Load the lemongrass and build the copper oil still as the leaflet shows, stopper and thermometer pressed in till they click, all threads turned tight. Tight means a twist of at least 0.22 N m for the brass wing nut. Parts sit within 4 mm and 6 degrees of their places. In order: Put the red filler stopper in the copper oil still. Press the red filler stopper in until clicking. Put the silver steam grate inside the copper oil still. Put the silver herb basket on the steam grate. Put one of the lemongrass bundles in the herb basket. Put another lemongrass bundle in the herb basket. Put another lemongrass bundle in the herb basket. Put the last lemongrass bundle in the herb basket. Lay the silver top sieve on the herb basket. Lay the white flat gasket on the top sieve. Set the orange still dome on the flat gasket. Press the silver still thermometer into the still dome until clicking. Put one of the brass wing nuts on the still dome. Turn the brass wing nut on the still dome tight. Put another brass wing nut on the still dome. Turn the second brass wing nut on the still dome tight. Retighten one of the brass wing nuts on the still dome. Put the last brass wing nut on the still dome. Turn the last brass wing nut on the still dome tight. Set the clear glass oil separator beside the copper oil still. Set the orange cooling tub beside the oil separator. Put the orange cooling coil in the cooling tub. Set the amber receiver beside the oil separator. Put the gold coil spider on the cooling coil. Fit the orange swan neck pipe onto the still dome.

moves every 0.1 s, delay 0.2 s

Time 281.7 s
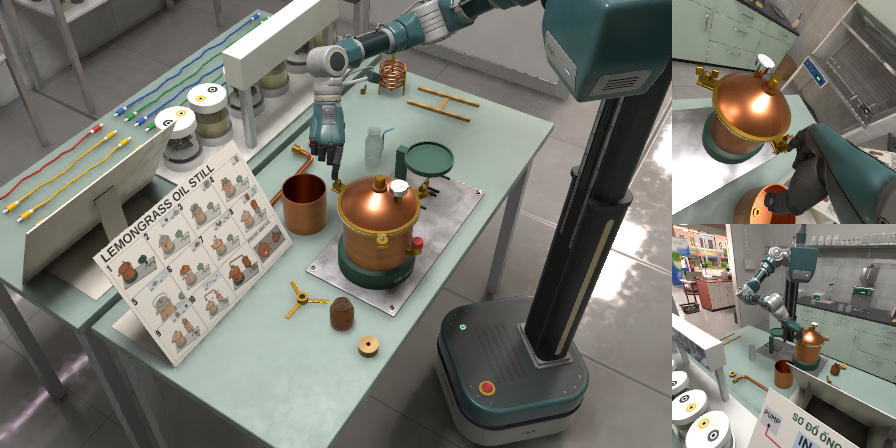C547 R495756541499600501501501400043t515507625i512588625m506543574r490540566l479539560e557712616

R508501502
Ri506487500
Ri504495500
Ri498510501
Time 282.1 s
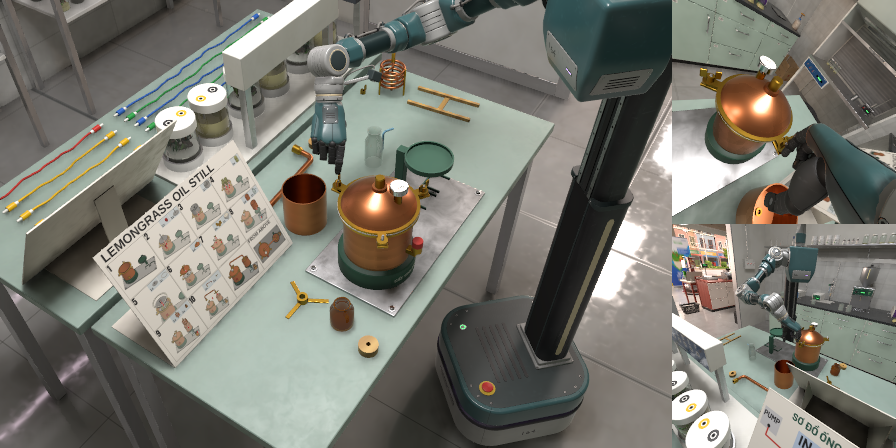C547 R497756542500600501502501400035t515508625i519572625m506543574r490540566l479539560e557712616

Ri496514501
Ri496512500
Ri498510500
R501499495i497511499
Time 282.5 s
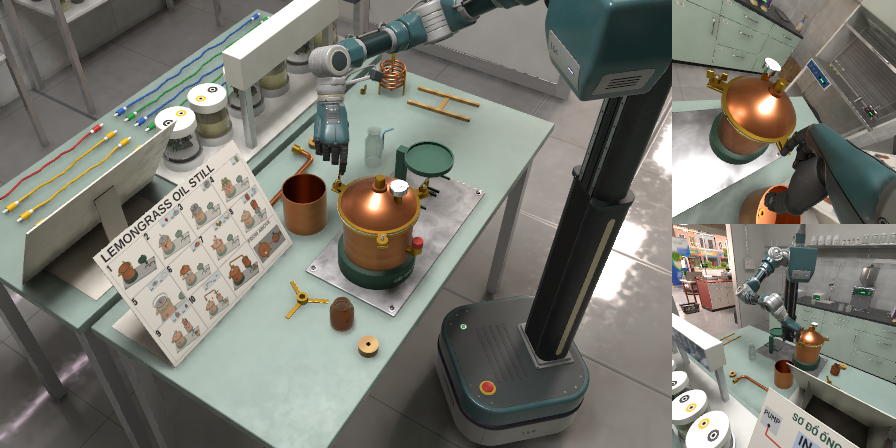C547 R497757542500600501504501400037t515508625i518578626m506543574r490540566l479539560e557712616

R503499490i497511499
R504499487500501501500i496513499
R505499485i496516499
R506499484499501501500i496520499
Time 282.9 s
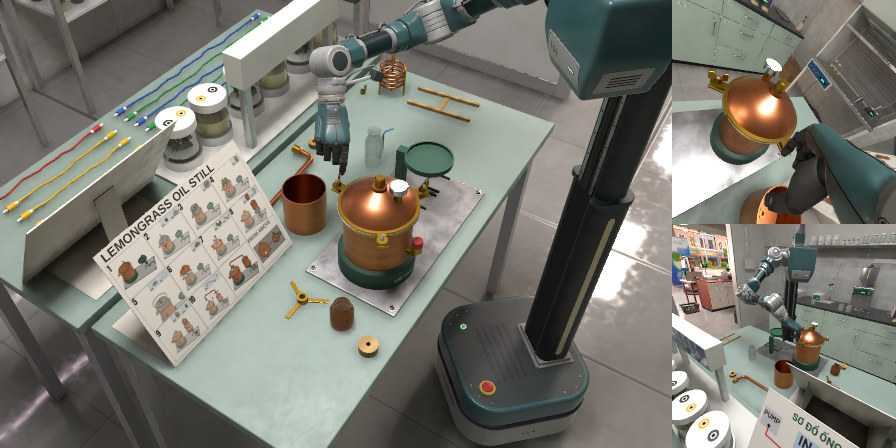C547 R498757542500600501504501400036t515508625i516575625m506543574r490540566l479539560e557713615

R507499484i497525498
R504500491i499509499
Ri502495501
R503499502i502491501
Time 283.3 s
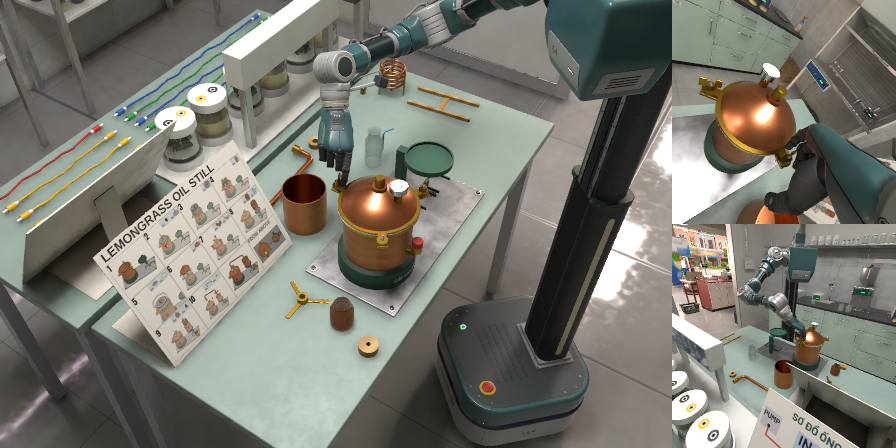C547 R499757535499600501504501400047t515508625i513596624m506543574r490540566l479539560e556714613

hold
Ri501497500
hold
hold
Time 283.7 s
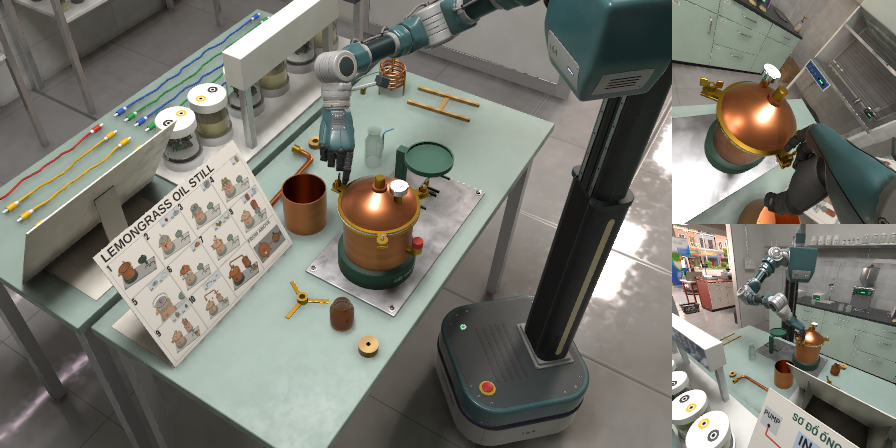C547 R500757537499600500503501400042t515507625i515587625m506543574r490540566l479539560e557714614

hold
R500499499
R497500496500500499500
R494500492501499499500
R491500493
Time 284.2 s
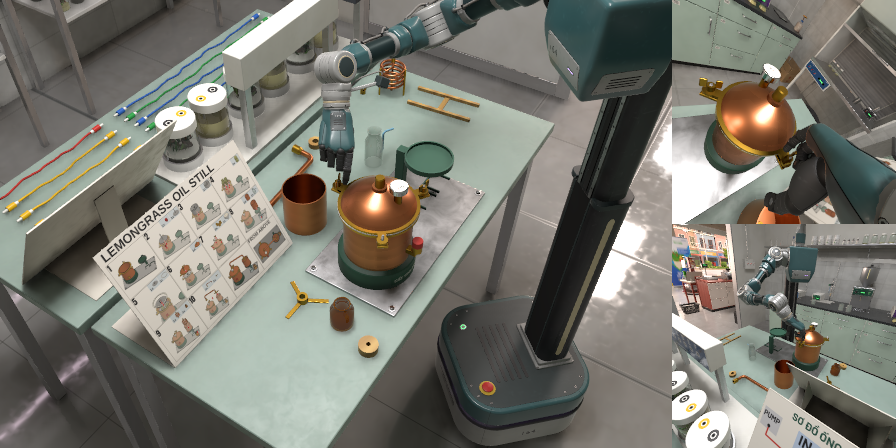C547 R499757536499600500503501400042t515508625i515587625m506543574r490540566l479539560e556714613

R490499497
R491500502500500500500
R491499503
R492499502
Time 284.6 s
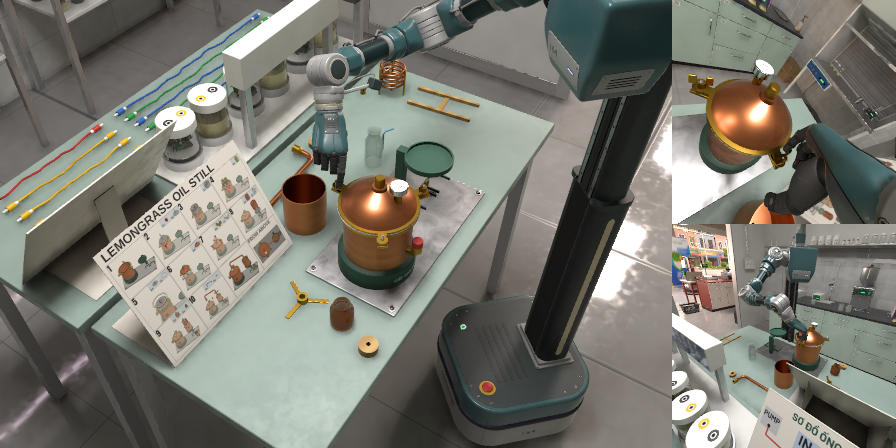C547 R496757535501600501504501400042t515508625i517587625m506543574r490540566l479539560e553713610

Ri497497500
Ri496496500
Ri495495500
Ri494495500
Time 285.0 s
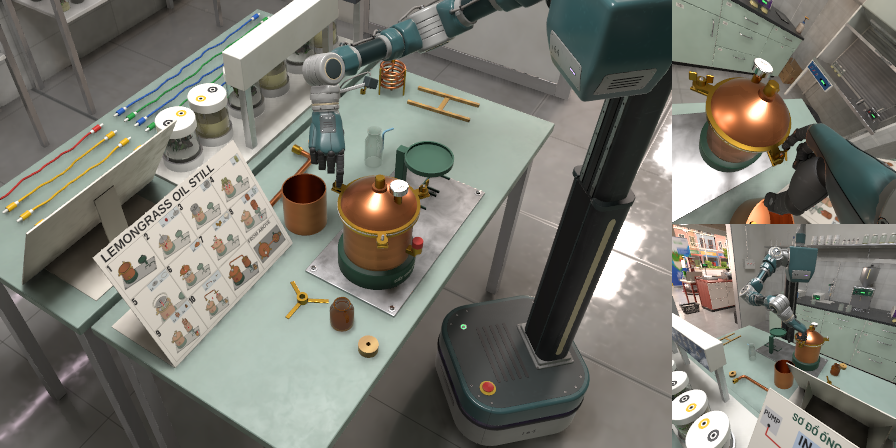C547 R495757535501600501505501400043t515508625i520589625m506543574r490540566l479539560e553713609

Ri494494500
Ri494494500
Ri494493500
Ri494493500
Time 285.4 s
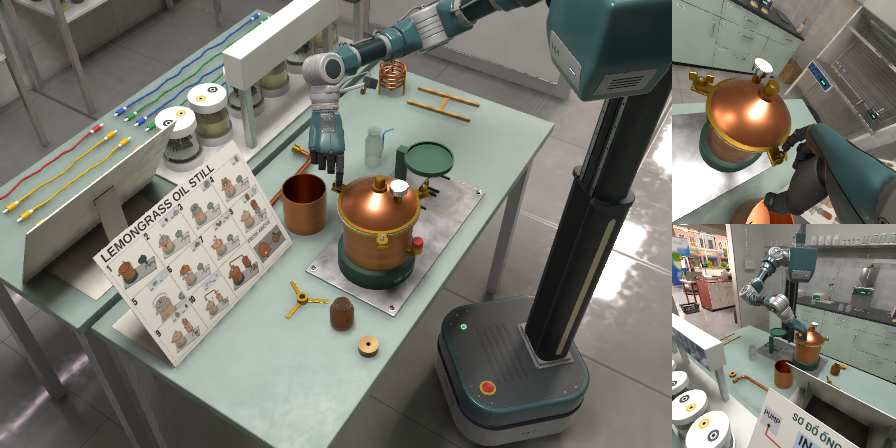C547 R495757535501600501506501400043t515508625i519589626m506543574r490540566l479539560e552713609

Ri493493499
Ri493493499
Ri493492499
Ri493492499
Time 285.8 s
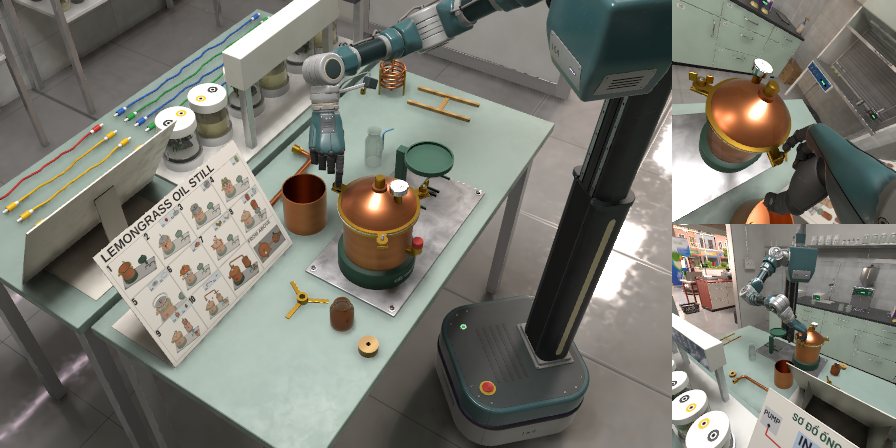C547 R495757535501600501506501400043t515508625i517588626m506543574r490540566l479539560e552713609

hold
hold
R492499506
R490499509
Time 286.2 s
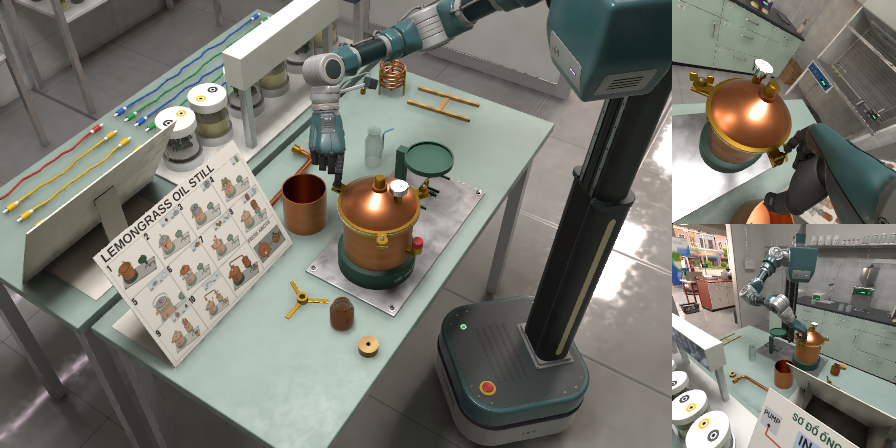C547 R495757535501600501506501400042t515508625i514587625m506543574r490540566l479539560e552713609

R488499511i496492500
R488499512i496489500
R489499512i497486500
R489499512i496483500
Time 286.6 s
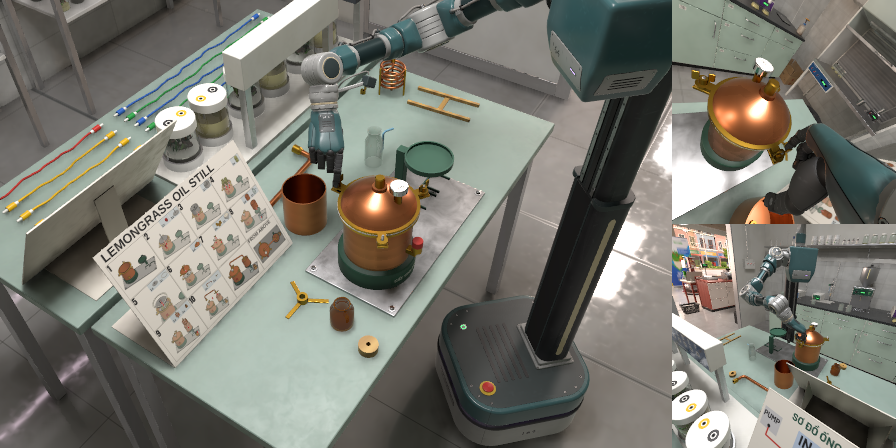C547 R494757536501600501507501400045t515508625i514592625m506543574r490540566l479539560e552713609

Ri496480500
Ri496477500
R491499508i496474499
Ri496472499
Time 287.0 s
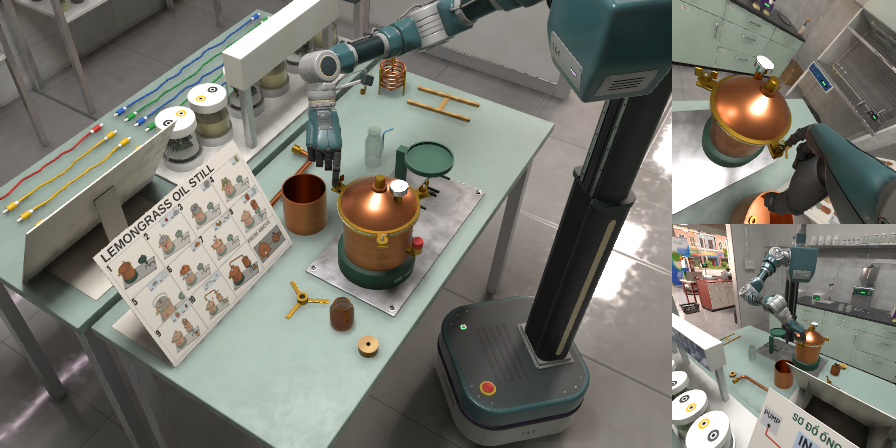C547 R493757538501600501507501400047t515508625i516597624m506543574r490540566l479539560e552712610

Ri497471499
Ri497470498
Ri497468498
Ri498467498
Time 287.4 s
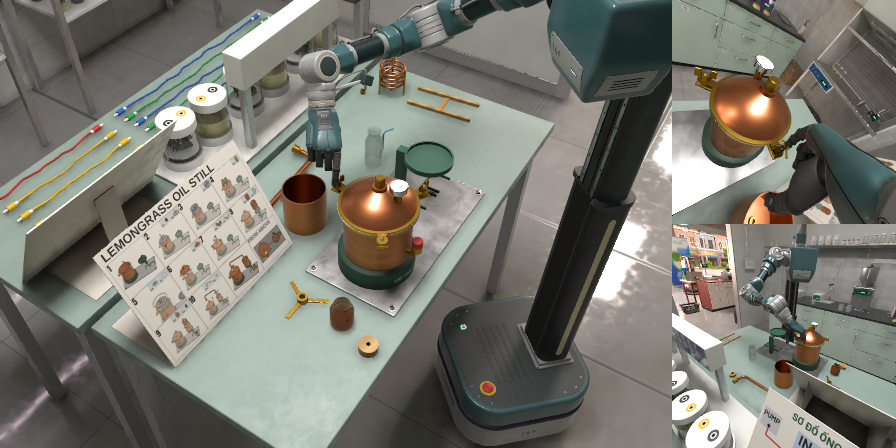C547 R493757538501600501507501400046t515508625i516595624m506543574r490540566l479539560e552712610

Ri498466497
Ri499465497
Ri499464496
Ri500464496
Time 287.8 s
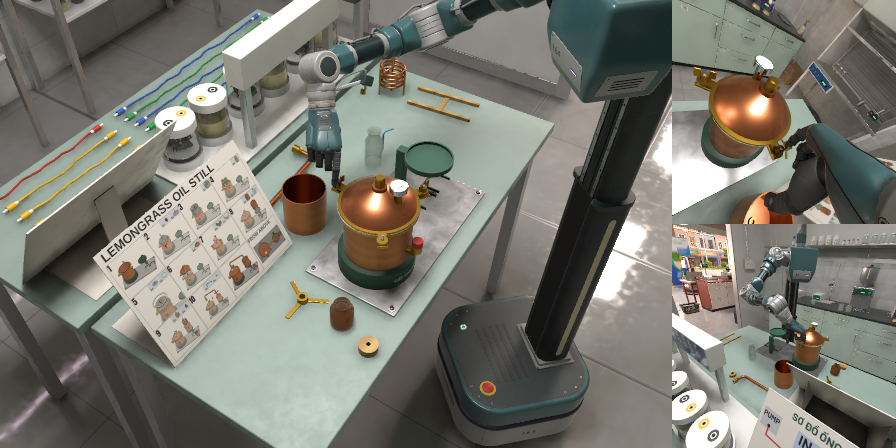C547 R493757537501600501507500400045t515507625i515593625m506543574r490540566l479539560e552712610

Ri500463495
Ri501463495
R493499510t500502500i499487501
R497499504t500508500i500495501
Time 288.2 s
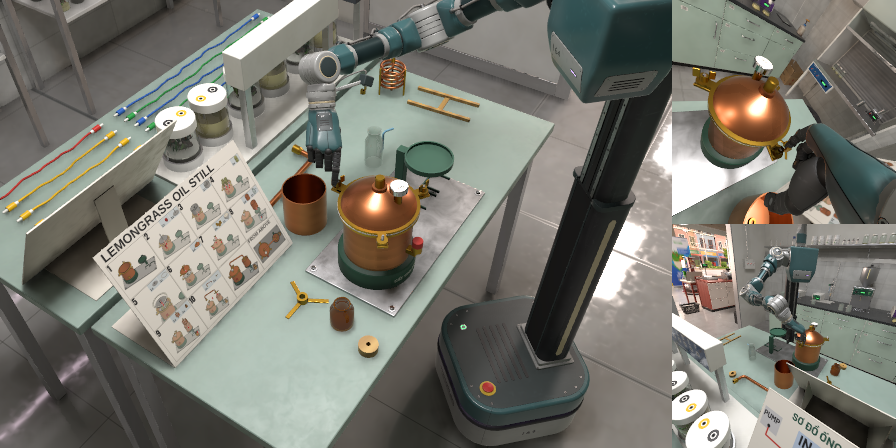C547 R493757537501600500507500400044t515507625i515591625m506543574r490540566l479539560e552712609

R502498498t500509500i500497501
R507496492t500509499i499497500
R507490493500503501500t500508499i499498500
R505480500500504500500t500508500
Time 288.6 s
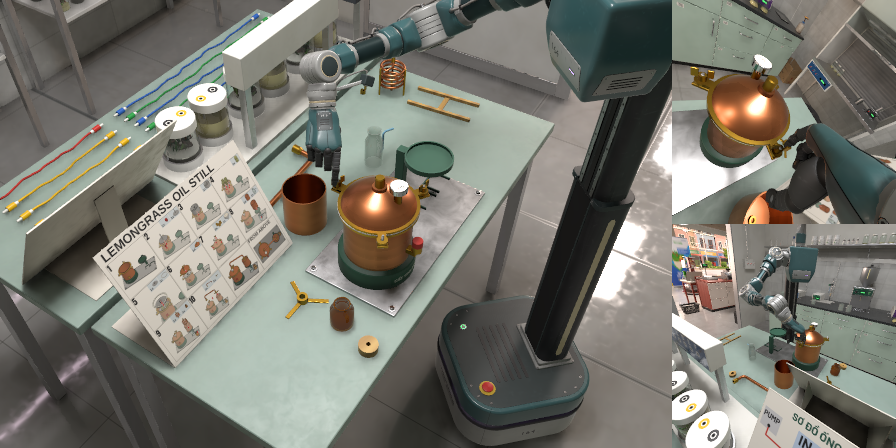C547 R493757537501600501505501400039t515514625i516594625m506543574r490540566l479539560e553713610

R500479515501507501500t500503500i500490501l500500499
R494487535502512502500t501515496i501475499m500500497r500500497l500500498
R491497549502515502500t500499500i500496500m500501500r500500501l500501500
R489500554502517502500t500499501i499500500m500500501r500500501l500500501
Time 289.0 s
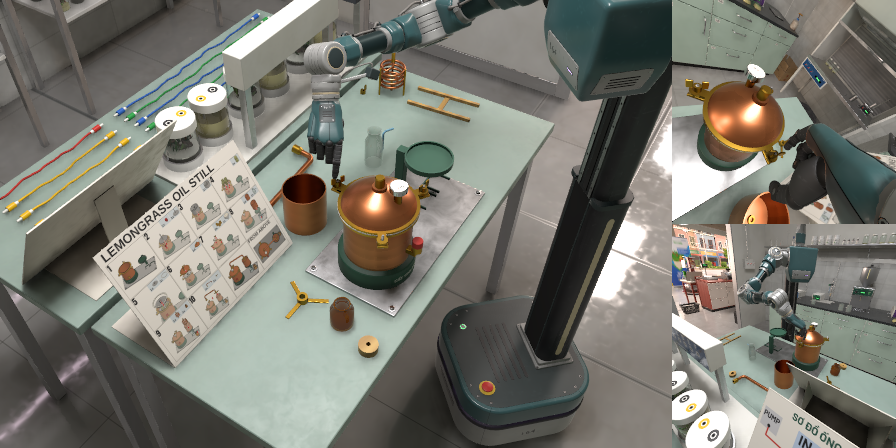C547 R494750538500600501499501400028t515523624i515589625m506543574r490540566l479539559e553711613

R491502553502517502500i499500500m500500502
R493505552502517502500i500490500
R496509552502517502500t500507499i501492499
R498512552503517502500t502523494i503479495m500500497r500500497l500501498
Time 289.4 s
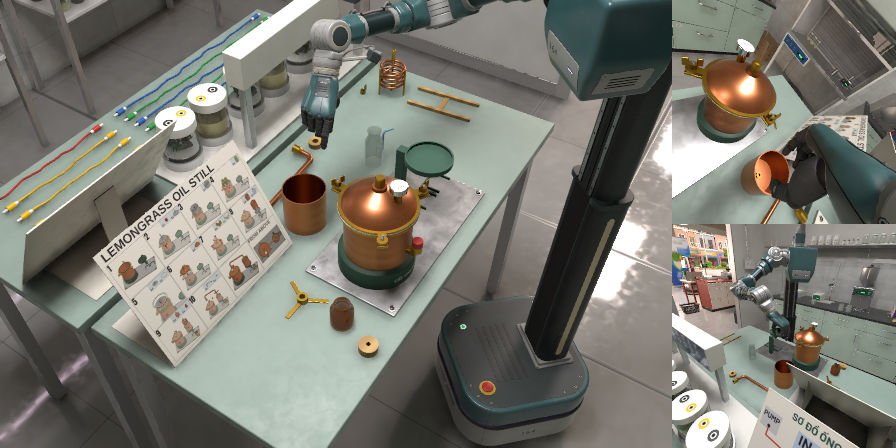C547 R490750560497600505476504403022t515524624i515579626m506543574r490540566l479539560e562707627

R501515551503517502500t500499500i500496500m500501500r499500500l501500500
R503518550503517502500t500503499i500493499m500500499r500500499l500500499
R505520549503517502500t499487503i498507502m500500502r500500502l500500501
R506522548502517503500m500500501r500500501
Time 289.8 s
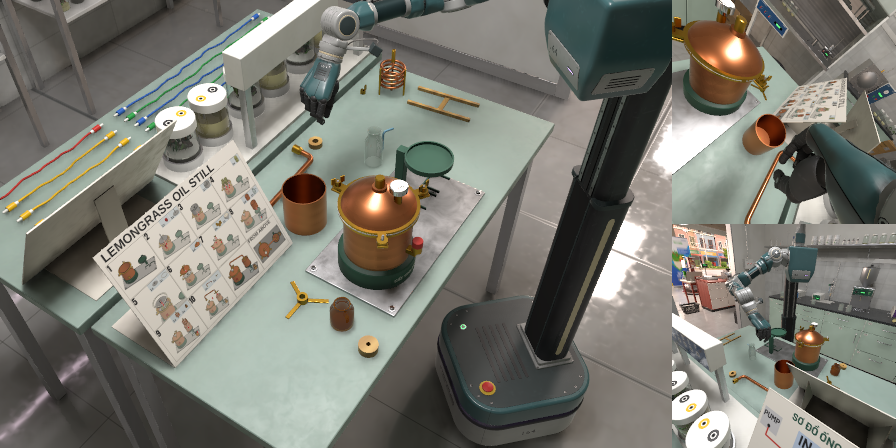C547 R489756586497600509449506414004t516534623i516564624m506544573r490540565l479539559e575702640

R507523548502517503500
R508524548503517502500
R508524548503517502500
R507524547503517502500
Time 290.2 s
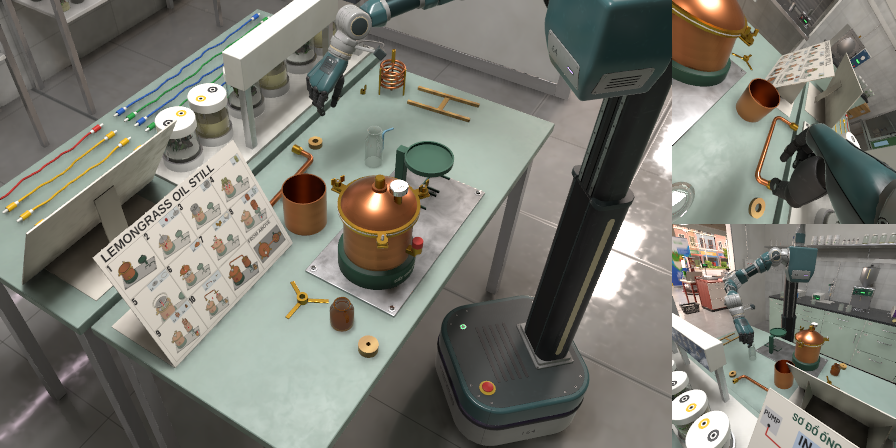C547 R491764604496599512432506427015t515526625i515568625m506544574r490540566l478539559e583698645

R507523547503516502500
R508523548503516502500
R510523548502517502500
R511521548502517503500
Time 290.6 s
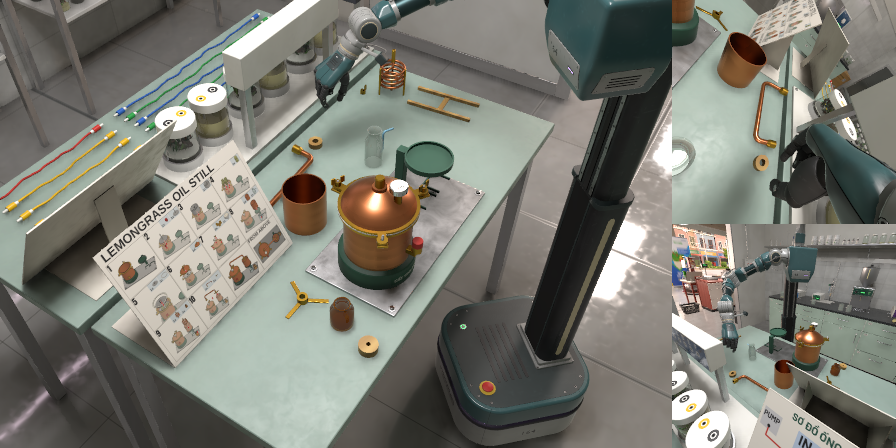C547 R494776628497598517414507449016t515525625i515568625m506544574r490540566l478539559e591696649

R514519547503517503500
R516517548503517502500
R519516548503517502500
R521514547503517502500
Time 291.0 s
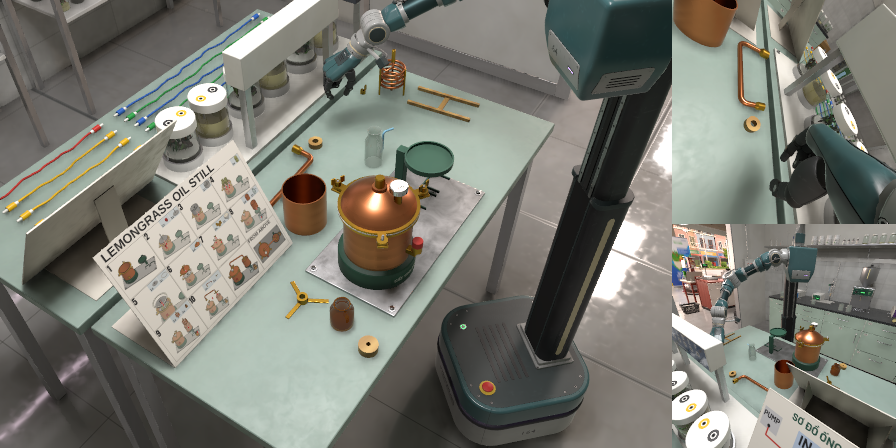C547 R499785649499598521404505472016t515525625i515568625m506544574r490540566l478539559e596697649

R524513546503517502500
R525512546503517502500
R524511543503516502500
R521512536503513502500
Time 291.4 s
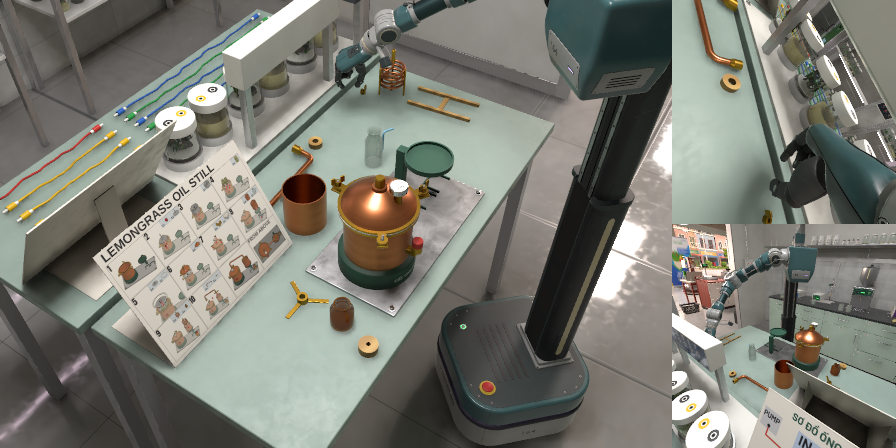C547 R509791670502597524400503497016t515525625i515568625m506544574r490540566l478539559e602700649

R515514525502509501500
R508515513501505501500
R502512504
R501506499
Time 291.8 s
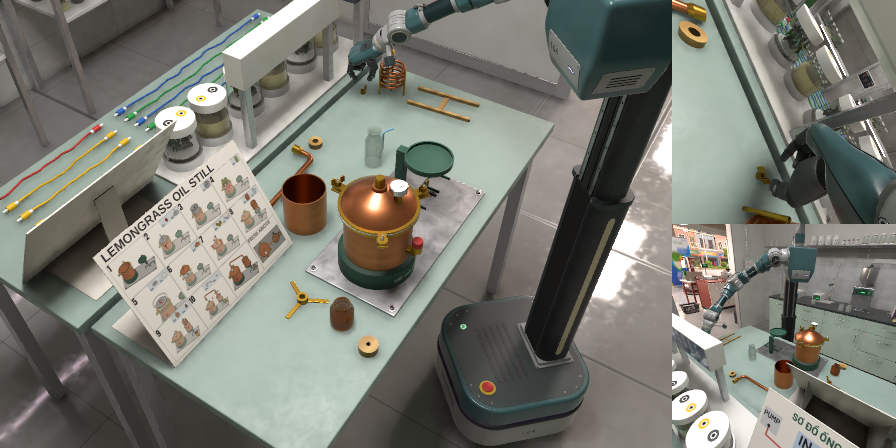C547 R516796683504597526401501513016t515525625i515568625m506544574r490540566l478539559e603703647

hold
hold
hold
hold
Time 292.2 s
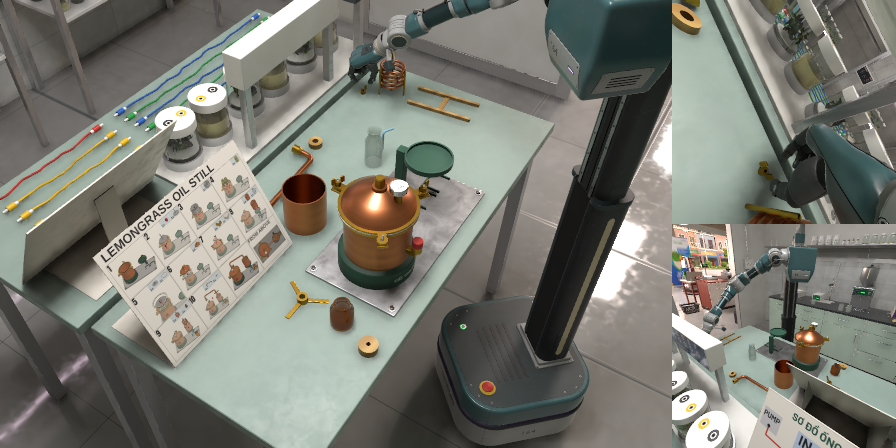C547 R516800685504597526401500515016t515525625i515568625m506544574r490540566l478539559e602705645

hold
hold
R502498497
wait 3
R502509495500501499500
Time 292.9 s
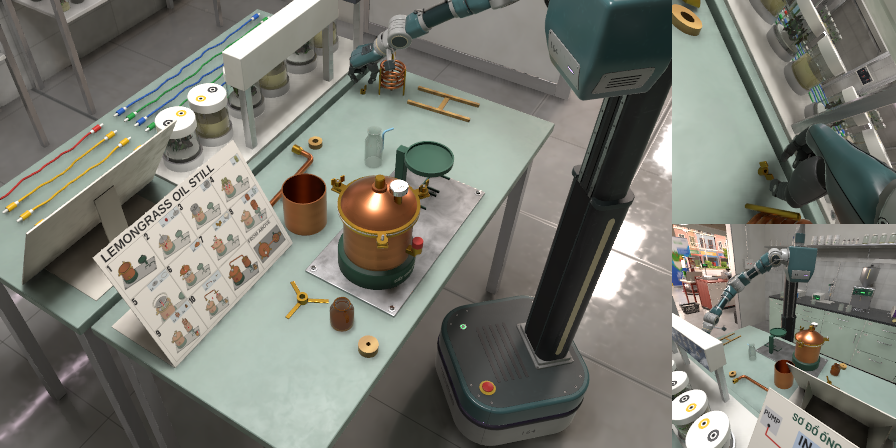C547 R516800684504597526401500515016t515525625i515568625m506544574r490540566l478539559e602705645

R502518493
R502519493
R501513497
R501507498
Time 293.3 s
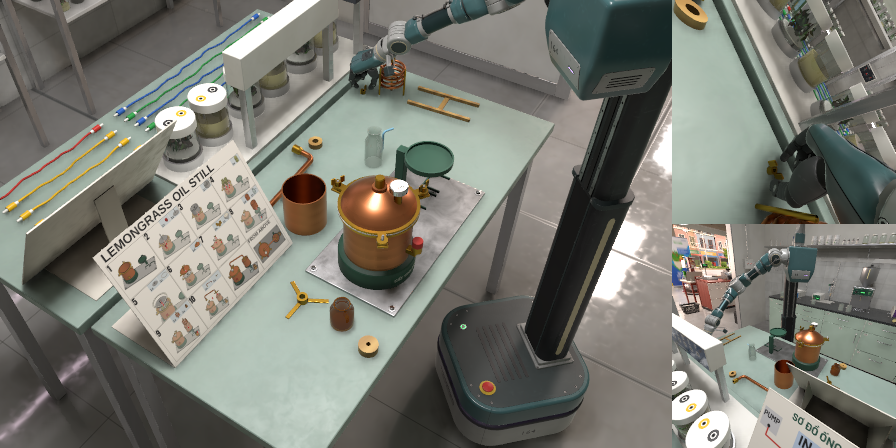C547 R517806683505597526401501516016t515525625i515568625m506544574r490540566l478539559e600709642

hold
hold
hold
Rt500507500i500495500
hold
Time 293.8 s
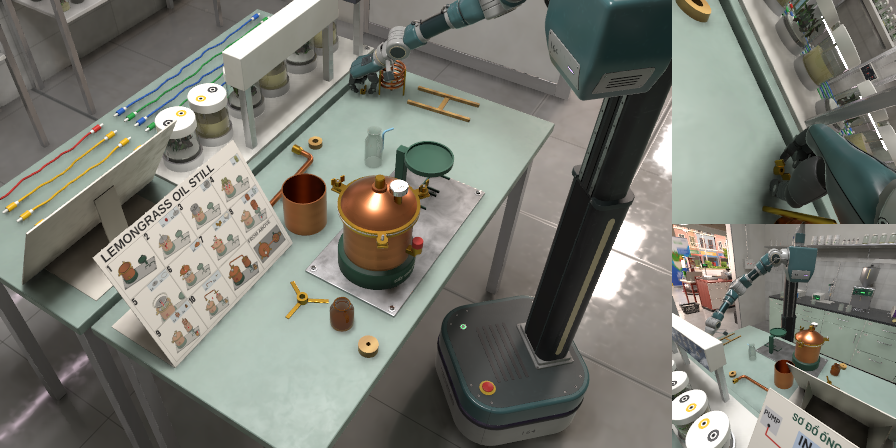C547 R517808683505596526401501516016t515525625i515568625m506544574r490540566l478539559e598710641

Rt500507500i500495500
Rt500506500i500495500
Rt500506500i500495500
Rt500506500i501495500
